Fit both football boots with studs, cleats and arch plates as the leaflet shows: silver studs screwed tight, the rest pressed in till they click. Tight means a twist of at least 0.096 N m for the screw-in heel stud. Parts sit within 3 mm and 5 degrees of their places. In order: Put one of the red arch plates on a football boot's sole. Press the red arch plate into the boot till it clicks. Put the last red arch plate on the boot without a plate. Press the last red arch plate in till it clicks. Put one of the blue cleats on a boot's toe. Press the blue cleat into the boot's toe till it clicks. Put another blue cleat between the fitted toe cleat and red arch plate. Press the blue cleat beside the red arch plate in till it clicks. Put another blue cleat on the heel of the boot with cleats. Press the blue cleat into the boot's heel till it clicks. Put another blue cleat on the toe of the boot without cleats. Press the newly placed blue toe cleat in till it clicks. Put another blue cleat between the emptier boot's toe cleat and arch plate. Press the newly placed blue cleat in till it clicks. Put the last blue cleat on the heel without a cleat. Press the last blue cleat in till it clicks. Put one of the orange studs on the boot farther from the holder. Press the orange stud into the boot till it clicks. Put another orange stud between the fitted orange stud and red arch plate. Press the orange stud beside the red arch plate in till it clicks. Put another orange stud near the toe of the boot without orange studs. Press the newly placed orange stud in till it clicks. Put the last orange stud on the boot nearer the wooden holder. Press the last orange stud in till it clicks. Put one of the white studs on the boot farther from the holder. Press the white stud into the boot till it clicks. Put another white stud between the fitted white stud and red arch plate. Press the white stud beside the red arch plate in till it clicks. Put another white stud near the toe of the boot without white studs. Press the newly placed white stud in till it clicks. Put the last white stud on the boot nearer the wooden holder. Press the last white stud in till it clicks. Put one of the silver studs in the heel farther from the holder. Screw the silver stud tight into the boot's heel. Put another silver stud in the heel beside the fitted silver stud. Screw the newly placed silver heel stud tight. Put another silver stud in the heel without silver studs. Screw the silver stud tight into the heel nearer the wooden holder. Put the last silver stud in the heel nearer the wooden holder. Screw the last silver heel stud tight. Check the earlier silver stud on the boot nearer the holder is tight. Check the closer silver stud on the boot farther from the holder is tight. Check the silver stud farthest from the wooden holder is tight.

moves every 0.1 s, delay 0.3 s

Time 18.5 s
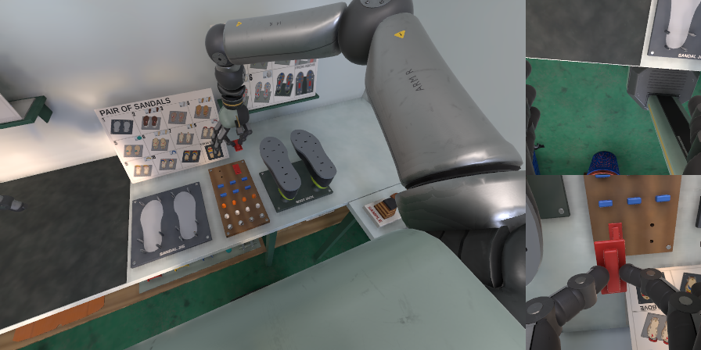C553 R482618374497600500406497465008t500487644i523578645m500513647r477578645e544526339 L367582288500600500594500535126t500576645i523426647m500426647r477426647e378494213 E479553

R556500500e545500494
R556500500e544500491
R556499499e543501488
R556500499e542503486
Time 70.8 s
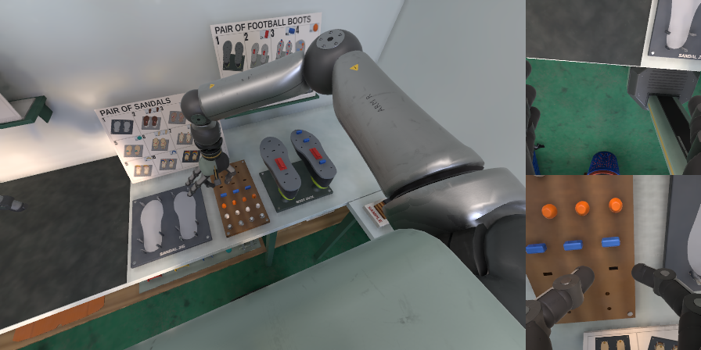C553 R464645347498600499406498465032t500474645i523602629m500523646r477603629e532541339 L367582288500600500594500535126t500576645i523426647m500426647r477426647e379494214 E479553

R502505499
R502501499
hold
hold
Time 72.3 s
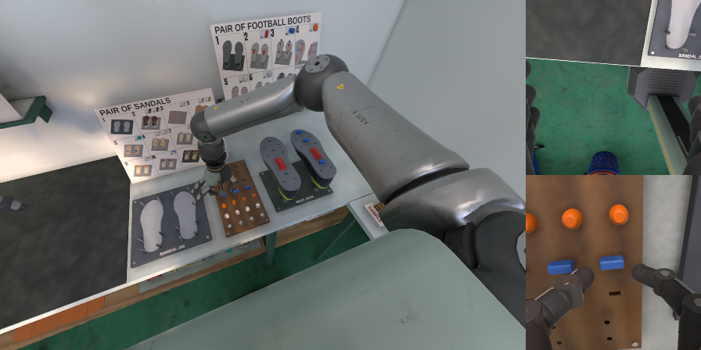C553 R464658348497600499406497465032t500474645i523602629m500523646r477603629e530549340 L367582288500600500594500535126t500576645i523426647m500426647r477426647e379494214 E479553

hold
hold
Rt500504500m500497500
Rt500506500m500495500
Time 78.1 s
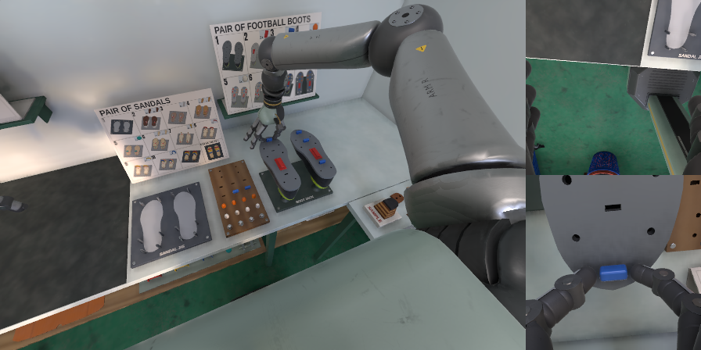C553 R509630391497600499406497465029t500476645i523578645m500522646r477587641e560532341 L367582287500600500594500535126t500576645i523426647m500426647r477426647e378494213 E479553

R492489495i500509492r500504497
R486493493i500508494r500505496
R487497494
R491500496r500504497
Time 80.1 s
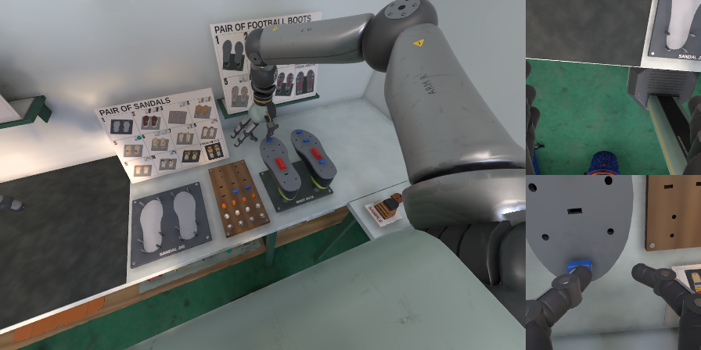C553 R500623386498600499406498466034t500472647i523602629m500523646r477603629e556530340 L367582288500600500594500535126t500576645i523426647m500426647r477426647e378494213 E479553

R471502458
R473510461
R475518463
R479529468
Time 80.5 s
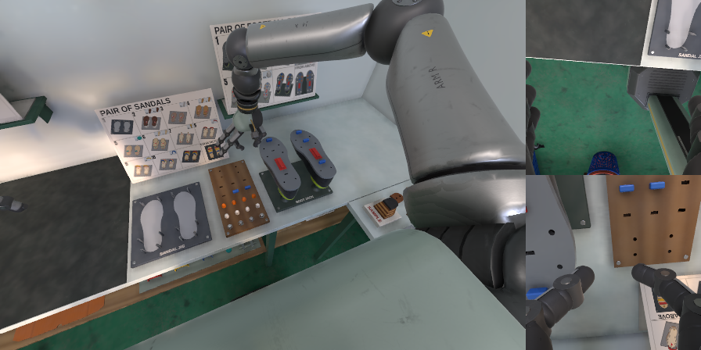C553 R490620372497600500406497465032t500474646i523603629m500523646r477603629e555526340 L367582288500600500594500535126t500576645i523426647m500426647r477426647e378494214 E479553

R485538476e481521503
R490544484
R496544493
R500541497
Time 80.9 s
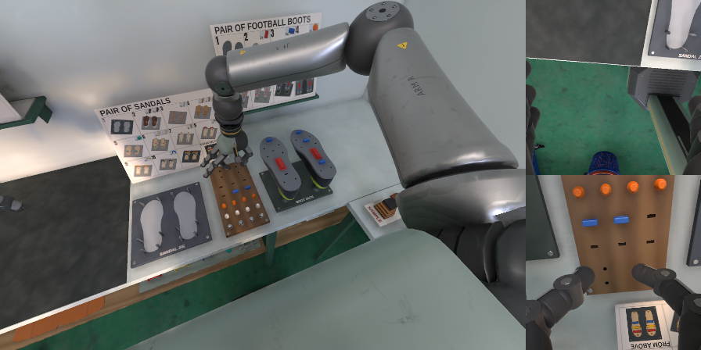C553 R478631355498600499406498465031t500475645i523603629m500523646r477603629e548531341 L367582288500600500594500535126t500576645i523426647m500426647r477426647e378494214 E479553

R501534499
R501525499
R501517499
R502508500
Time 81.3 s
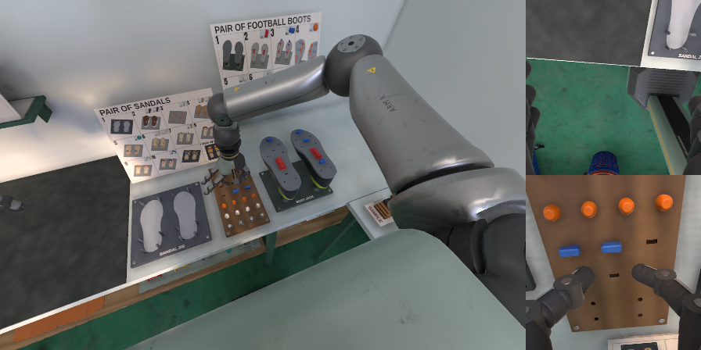C553 R476649352498600499406497465031t500475645i523603629m500523646r477603629e543542342 L367582288500600500594500535126t500576645i523426647m500426647r477426647e379494213 E479553

R502502499
hold
hold
R501505500
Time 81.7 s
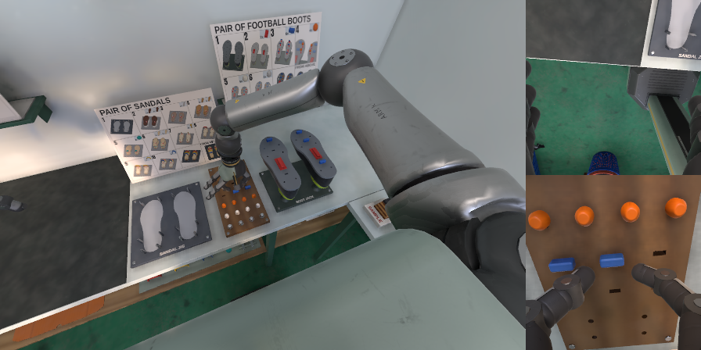C553 R476656352497600499406497465031t500475645i523603629m500523646r477603629e542548342 L367582288500600500594500535126t500576645i523426647m500426647r477426647e379494213 E479553

R501511500e494505499
R501512499
R501509499
R502505499
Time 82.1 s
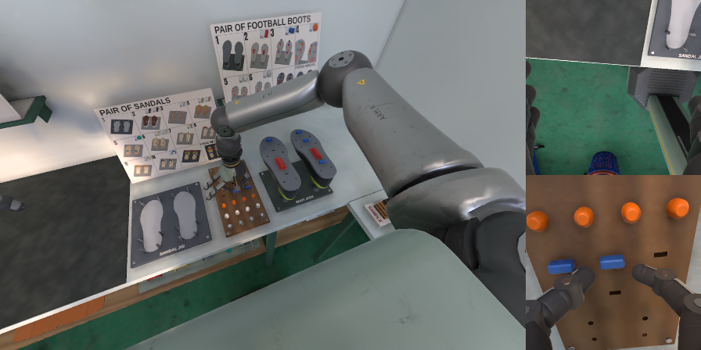C553 R476658352497600499406497465031t500475645i523603629m500523646r477603629e541548342 L367582288500600500594500535126t500576645i523426647m500426647r477426647e378494214 E479553

hold
hold
Rt500502500m500499500
Rt500505500m500496500
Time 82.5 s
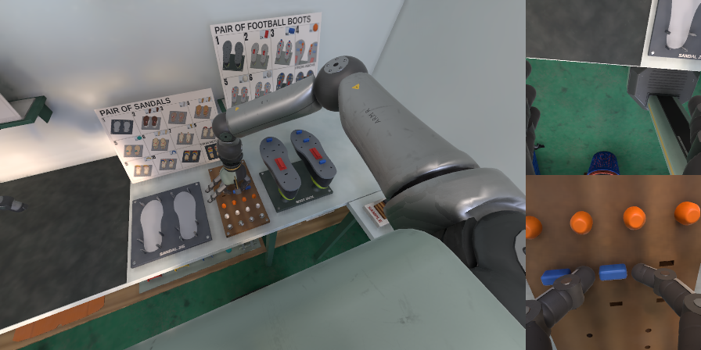C553 R476661352497600499406497465031t500475645i523603629m500523646r477603629e540550342 L367582288500600500594500535126t500576645i523426647m500426647r477426647e378494214 E479553

hold
Rt500505500m500496500
Rt500505500m500496500
Rt500504499m500495499r500499501
Rt500512495i500496504m500482493r500495504
Rt500519491i500494505m500472486r500494505
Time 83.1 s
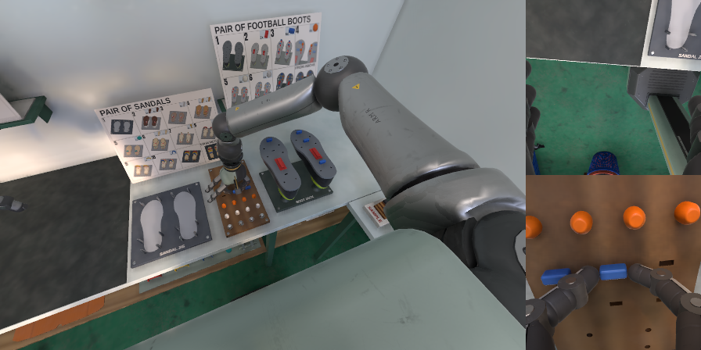C553 R476661352497600499406497465023t500479645i523603629m500520646r477603629e540550342 L367582288500600500594500535126t500576645i523426647m500426647r477426647e378494214 E479553

R501498499t500517493i500494505m500474488r500494505
R501490499i500494505m500475489r500494505
R501478499i500494505r500494505
R501464500t500515494i500493505m500476490r500493505
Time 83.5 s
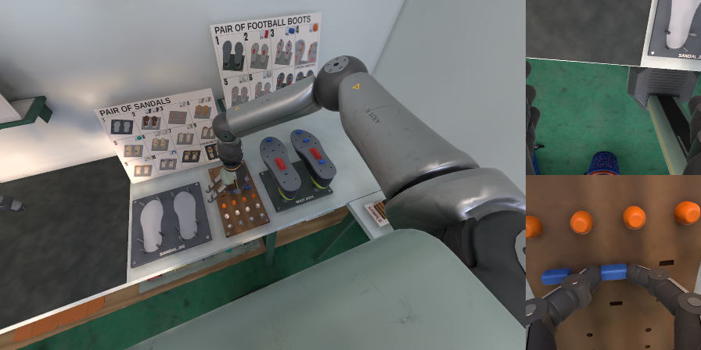C553 R476661352497600499406497465018t500482644i523600631m500518646r477599632e540550342 L367582288500600500594500535126t500576645i523426647m500426647r477426647e378494214 E479553

R502453500i500494504r500493504
R505447502r500493504e508468497
R509446504i500495503m500477490r500493504e511467496
R518450511i500495503r500493504e518471496
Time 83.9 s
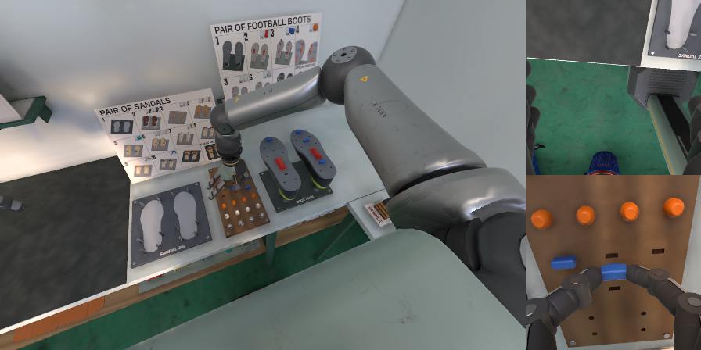C553 R476655352497600499406497465018t500482644i523594636m500518646r477594636e543545342 L367582288500600500594500535126t500576645i523426647m500426647r477426647e378494213 E479553

R527458518i500495503r500493504e523477496
R536470525i500496502e527484496
R542483530t500514494r500496502e528491497
R546492533i500497501
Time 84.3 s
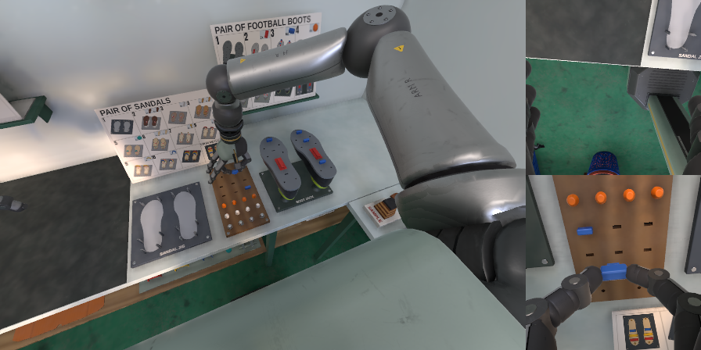C553 R478632354497600500406497465018t500482644i523588640m500518646r477585641e550531341 L367582288500600500594500535126t500576645i523426647m500426647r477426647e379494214 E479553

R545498531i500497501
R541503528
R534507524i500496502r500499500
R523511515
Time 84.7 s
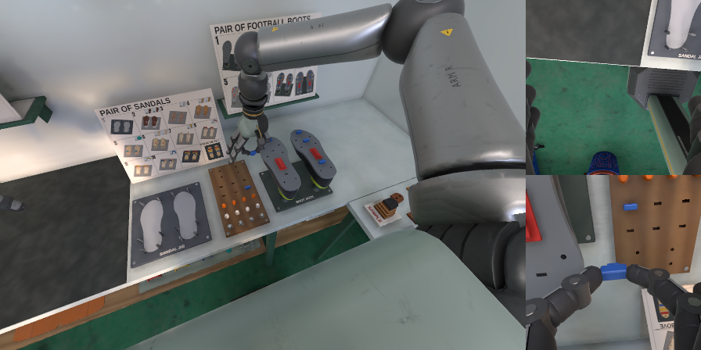C553 R497620367497600499406497465018t500482644i523582643m500518646r477579645e563526339 L367582288500600500594500535126t500576645i523426647m500426647r477426647e378494214 E479553

R512512507
R505507502
hold
hold
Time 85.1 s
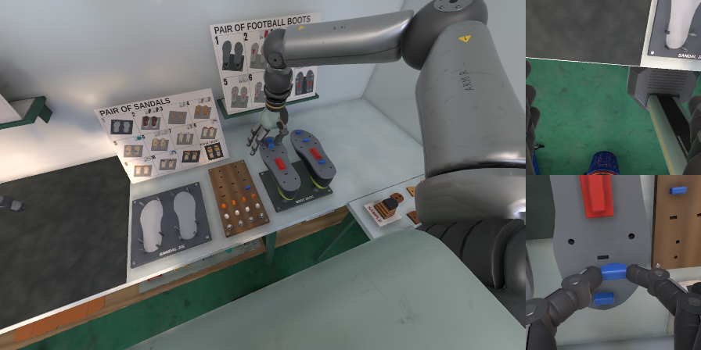C553 R511624377497600499406497465018t500482644i523578645m500518646r477577645e571529338 L366582288500600500594500535126t500576645i523426647m500426647r477426647e378494213 E479553

R501499499
hold
R501502500
R501505500
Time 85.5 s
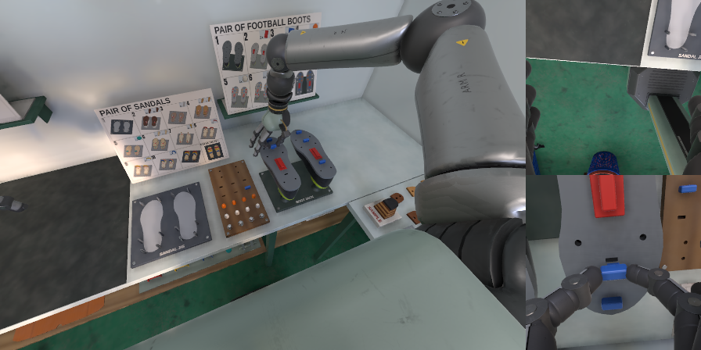C553 R512625378497600499406497465018t500482644i523577646m500518646r477577645e572530339 L367582288500600500594500535126t500576645i523426647m500426647r477426647e378494214 E479553

R501507499
R501506499
R501505499
R502504499e495500501
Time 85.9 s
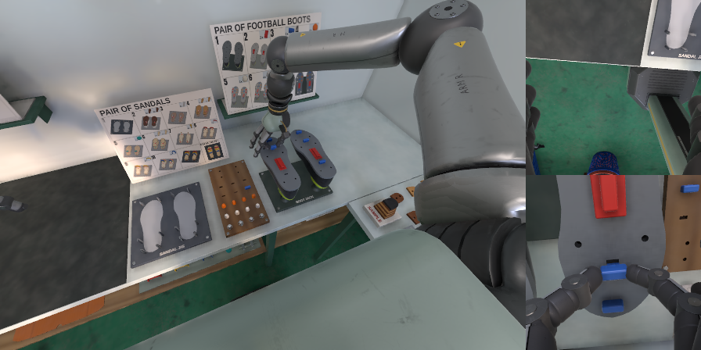C553 R512627378497600499406497465018t500482644i523577646m500518646r477578645e572530339 L367582288500600500594500535126t500576645i523426647m500426647r477426647e378494214 E479553

hold
R501500499
hold
hold
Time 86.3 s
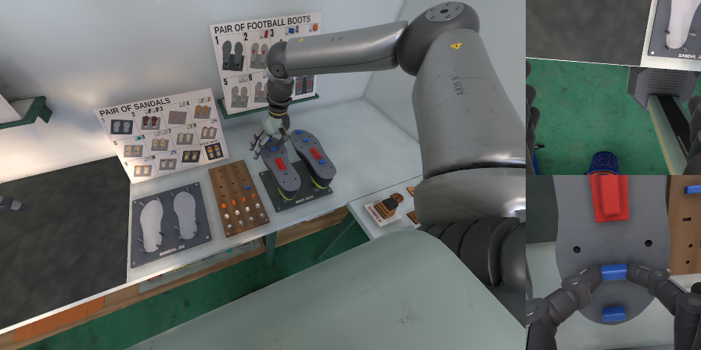C553 R512629378497600499406497465018t500482644i523577646m500518646r477578645e571531339 L367582288500600500594500535126t500576645i523426647m500426647r477426647e378494213 E479553

Rt500511496m500482493
Rt500504499m500494498
Rt500499500m500501500
hold
Rt500499500
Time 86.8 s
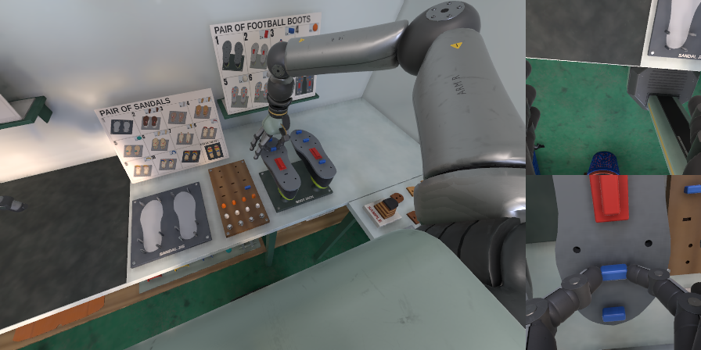C553 R512629378497600499406497465018t500482644i523577646m500518646r477578645e571531339 L367582288500600500594500535126t500576645i523426647m500426647r477426647e378494214 E479553

Rt500499500m500501500
Rt500497500m500502500
Rt500496500m500503500
hold
Rt500497500i500512493r500512494
R500498499i500516491r500517491
R500493499t500498500i500517490m500501500r500519488
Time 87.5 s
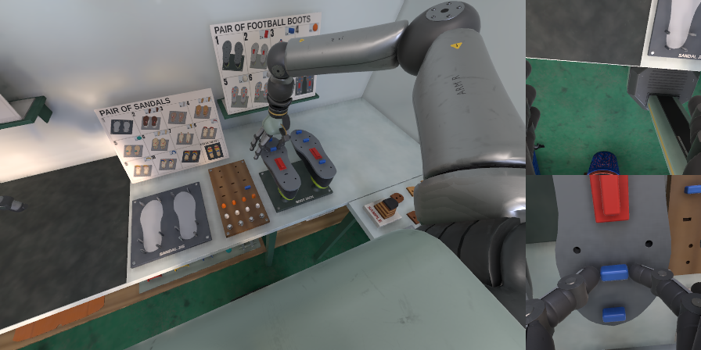C553 R512630378497600499406497465026t500478645i523577646m500522646r477578645e572531339 L367582288500600500594500535126t500576645i523426647m500426647r477426647e378494214 E479553

R498488499i500515490
R491489496i500510492r500508493
R485493493i500507494r500507494
R487497493
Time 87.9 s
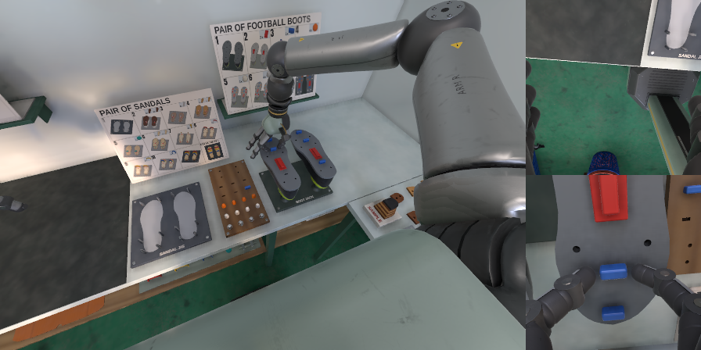C553 R512628378497600499406497465030t500476645i523591638m500523646r477594637e571530339 L367582288500600500594500535126t500576645i523426647m500426647r477426647e378494213 E479553

R492500495i500504496
R497505497
R501509499r500504496
R502511499500500500500
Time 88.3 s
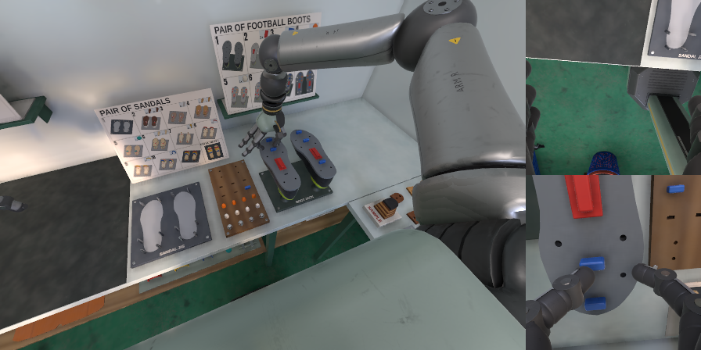C553 R507625377497600499406497465031t500475645i523599632m500524646r477598633e568529339 L367582288500600500594500535126t500576645i523426647m500426647r477426647e378494214 E479553

R501514499t500499501
R501514499
Rt500498502
Rt500497503
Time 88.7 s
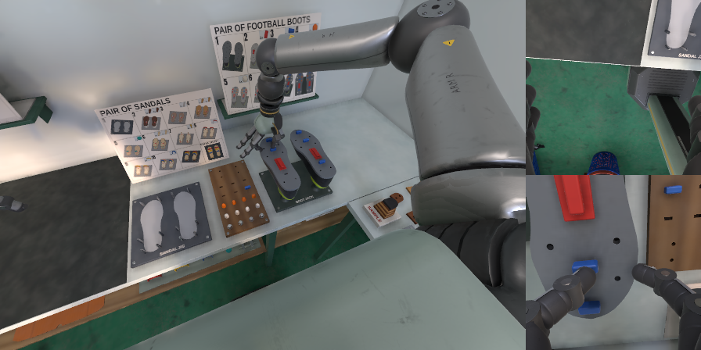C553 R506627377498600500406498465030t500476644i523599632m500524646r477599632e567530340 L366582288500600500594500535126t500576645i523426647m500426647r477426647e378495214 E479553

hold
R501511499
R501504499
R500495497t500496503
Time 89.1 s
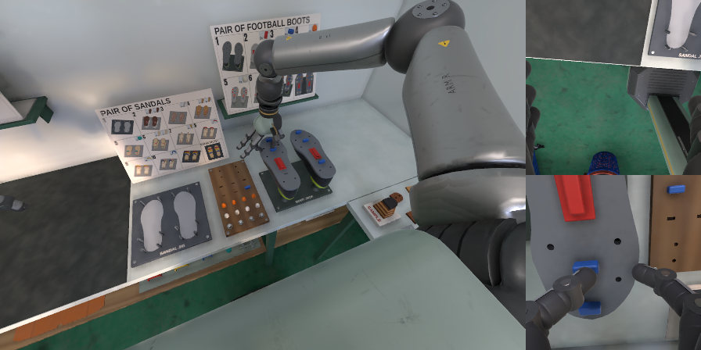C553 R506627377499600500406499465030t500476643i523599632m500524646r477599632e566530341 L366582288500600500594500535126t500576645i523426647m500426647r477426647e378495215 E479553

R492486489t500496503
R483479479t500499501e496487497
R474486468t500501499
R468499462t500502498
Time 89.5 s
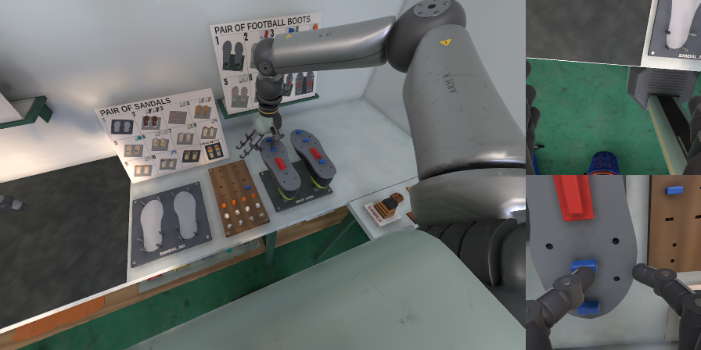C553 R506626376499600499406499465032t500474645i523599632m500524646r477599632e566530340 L366582288500600500594500535126t500576645i523426647m500426647r477426647e378494214 E479553

R470520467
R477537477t500501499
R487548486e481525506
R495551492
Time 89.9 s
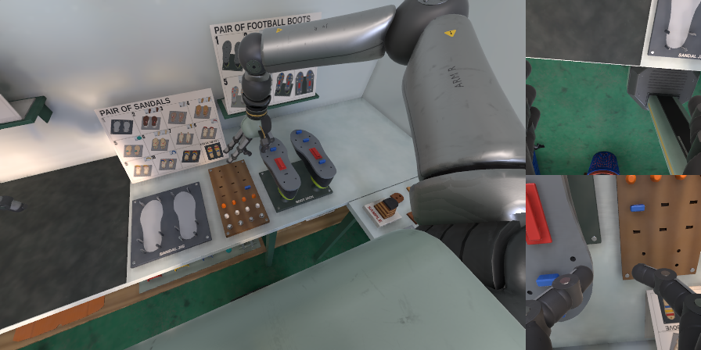C553 R496621366498600499406497465033t500473646i523599632m500524646r477599632e562527339 L367582287500600500594500535126t500576645i523426647m500426647r477426647e378494214 E479553

R499547496
R501540498
R501529499
R501520499
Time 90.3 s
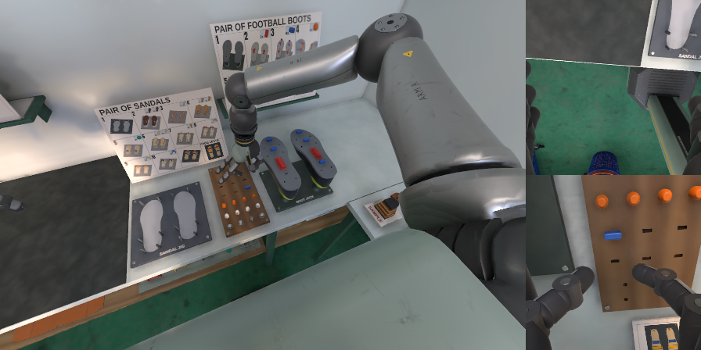C553 R488641357498600499406498465032t500474645i523599632m500524646r477599632e555537342 L367582288500600500594500535126t500576645i523426647m500426647r477426647e379494213 E479553

R501510500
hold
hold
hold
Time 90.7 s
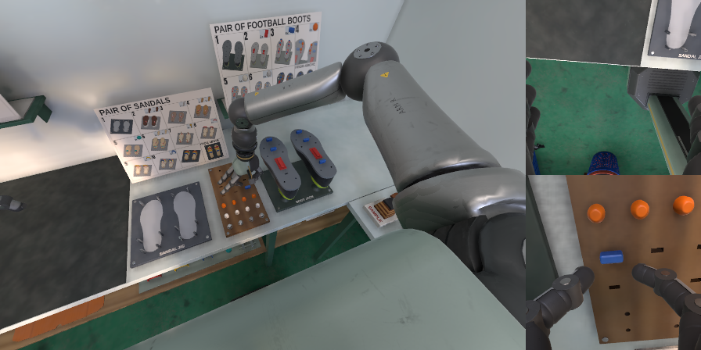C553 R487655356498600499406497465032t500474645i523599632m500524646r477599632e552546343 L367582288500600500594500535126t500576645i523426647m500426647r477426647e378494213 E479553

R502505499
R502511498
R501512499
R501509500
R501504500
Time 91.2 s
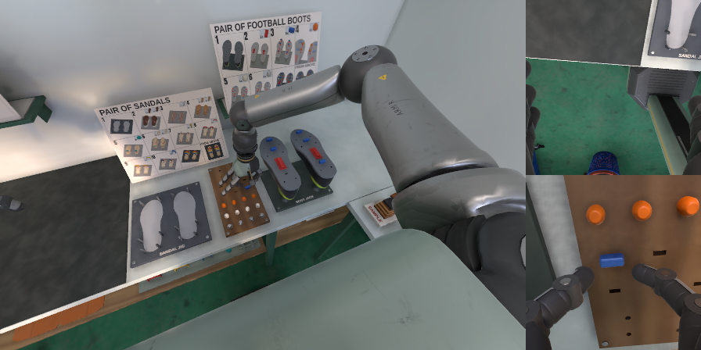C553 R487656356497600499406497465032t500474645i523599632m500524646r477599632e552547343 L367582288500600500594500535126t500576645i523426647m500426647r477426647e378494214 E479553

hold
R501500499
hold
hold
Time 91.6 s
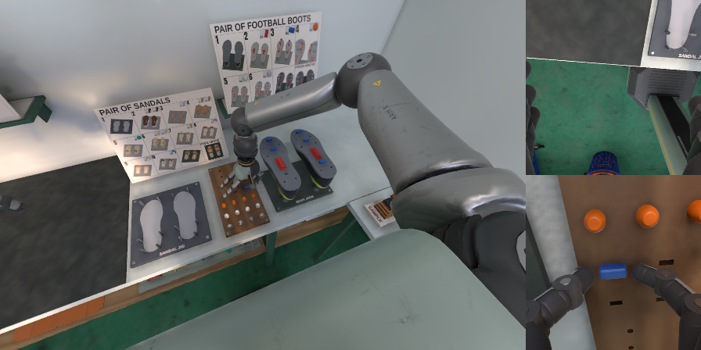C553 R487661356498600499406497465032t500474645i523599632m500524646r477599632e551549343 L367582288500600500594500535126t500576645i523426647m500426647r477426647e379494213 E479553

hold
Rt500503500i500504497m500497500r500504497
Rt500505500m500496500
Rm500496500
Rt500505500m500496500
Rt500505500m500496500
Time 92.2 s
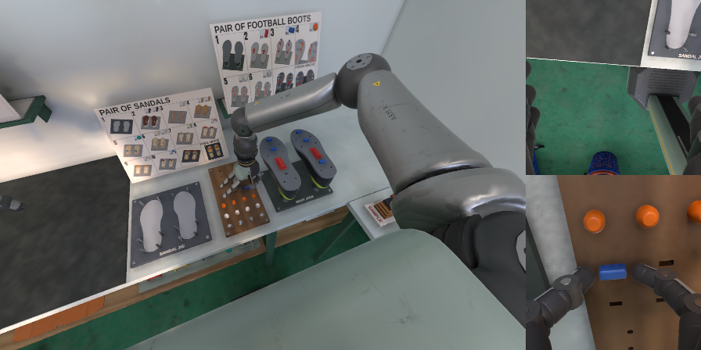C553 R487661356497600499406497465030t500475645i523600631m500523646r477600631e551550343 L367582288500600500594500535126t500576645i523426647m500426647r477426647e378494213 E479553

Rt500504499m500494499
Rt500512495i500496503m500480492r500497503
Rt500520491i500494505m500469484r500494505
R501494499i500494505m500471486r500494505
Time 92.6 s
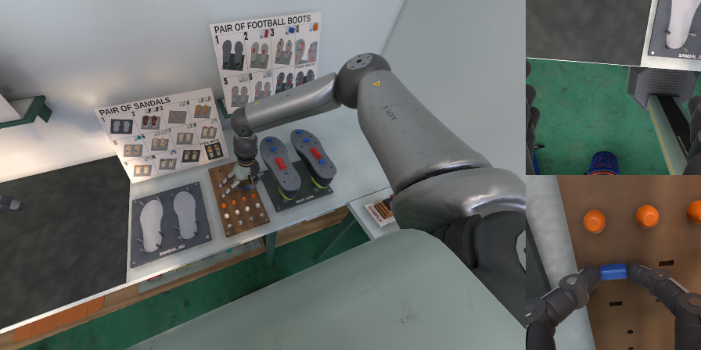C553 R487661356497600499406497465022t500480645i523603629m500519646r477602629e551550343 L367582288500600500594500535126t500576645i523426647m500426647r477426647e378494214 E479553

R501486499t500518492i500494505m500473487r500494505e498490499
R502475499t500517493i500494505m500474488r500494505
R501463499i500493505m500475489r500494505
R502454499t500516494i500493505r500494504
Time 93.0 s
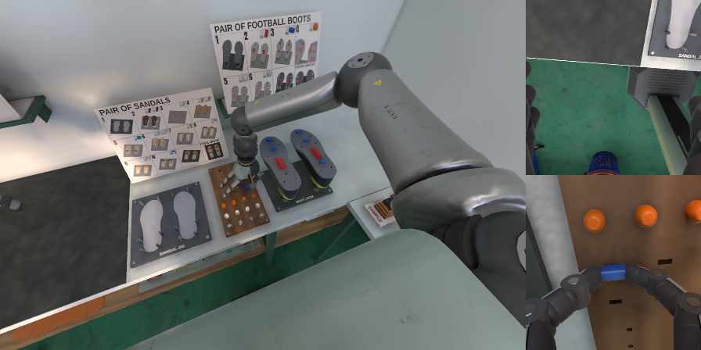C553 R487659356497600499406497465018t500482644i523597634m500517646r477597634e551549343 L367582288500600500594500535126t500576645i523426647m500426647r477426647e378494213 E479553

R504451499r500496503
R509450498i500495503m500476489r500497502e512470495
R516452497i500497502r500497502e517470493
R526459496t500515494r500499501
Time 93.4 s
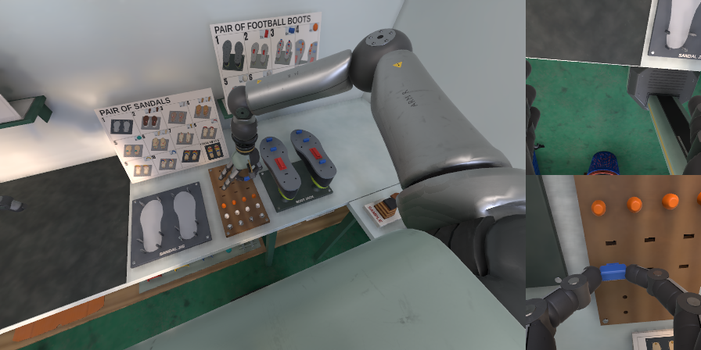C553 R488643356497600500406497465018t500482644i523590639m500517646r477590639e554540342 L367582287500600500594500535126t500576645i523426647m500426647r477426647e378494214 E479553

R538470494i500498501m500476490r500499500
R545482493i500499500m500477490
R550492492
R546501492i500498501r500503498
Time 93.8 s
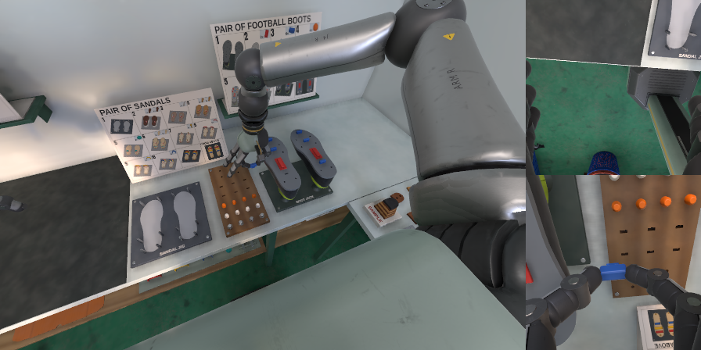C553 R496623355497600500406497465018t500482644i523586642m500517646r477589640e564528340 L367582288500600500594500535126t500576645i523426647m500426647r477426647e379494214 E479553

R539506493i500496502e532505490
R528509495e521504493
R516511497
R508510498i500498501
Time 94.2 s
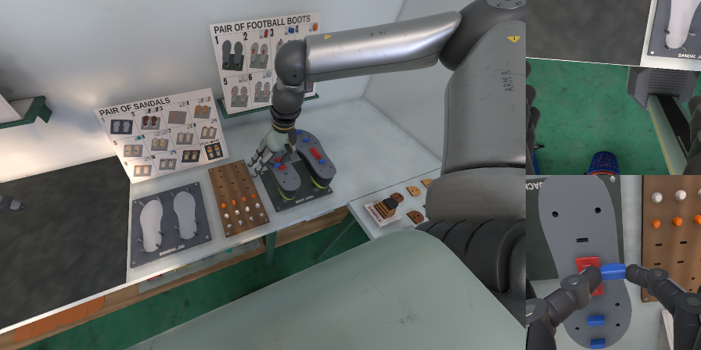C553 R514620352497600500406497465018t500482644i523585642m500517646r477583643e584527334 L366582288500600500594500535126t500576645i523426647m500426647r477426647e378494214 E479553

Ri500498501
R501500499
hold
hold
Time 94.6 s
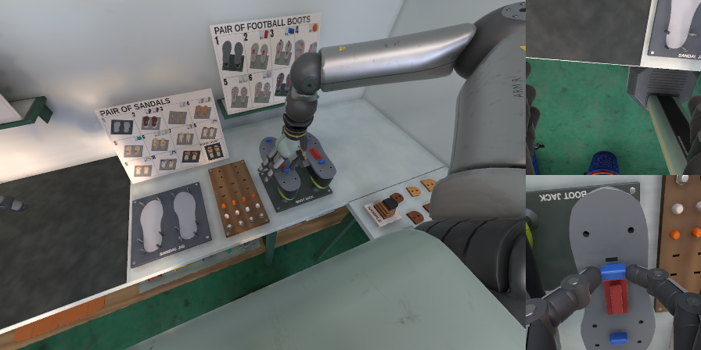C553 R522626350497600499406497465018t500482644i523581644m500517646r477585642e591530332 L366582288500600500594500535126t500576645i523426647m500426647r477426647e378495214 E479553

R501503500
R501506500
R501507500
R501505499
R501504499
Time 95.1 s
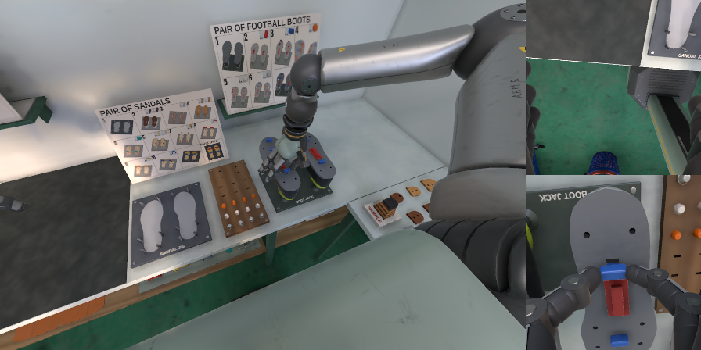C553 R522627351497600499406497465018t500482644i523580645m500517646r477585642e591530332 L366582288500600500594500535126t500576645i523426647m500426647r477426647e378495214 E479553

R501503499
R501502499
hold
hold
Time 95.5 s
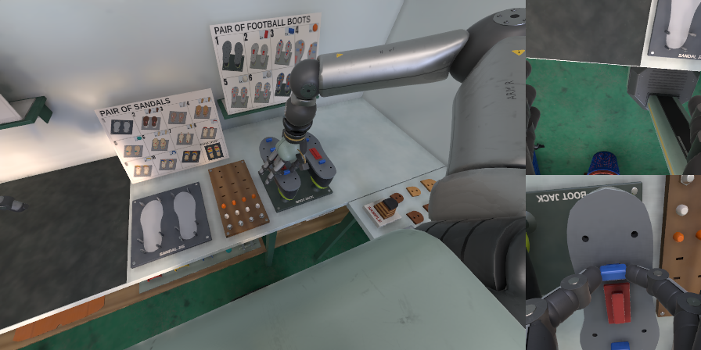C553 R522629350497600499406497465018t500482644i523580645m500517646r477585642e591532333 L366582288500600500594500535126t500576645i523426647m500426647r477426647e378495214 E479553

hold
Rt500507498m500488496r500502499
Rt500500499m500499500r500501500
Rt500499500m500501500
hold
Rt500499500m500500499
Rt500499500i500501499m500501500r500502499
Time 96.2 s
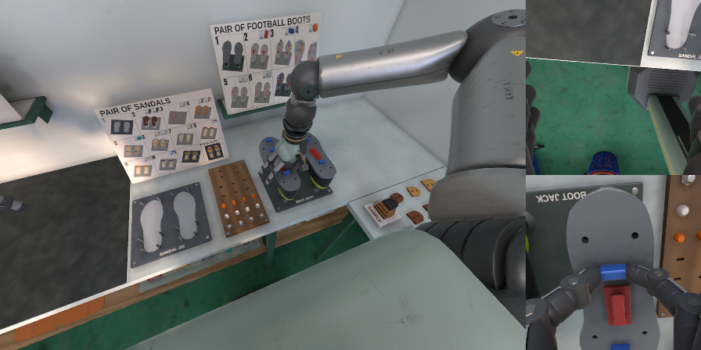C553 R522630350497600499406497465020t500480644i523580645m500518646r477586642e591532333 L366582288500600500594500535126t500576645i523426647m500426647r477426647e378495214 E479553

Rt500496500i500503499m500504500r500503498
Rt500496500
Rt500497500i500505498r500504497
Ri500510494r500509493
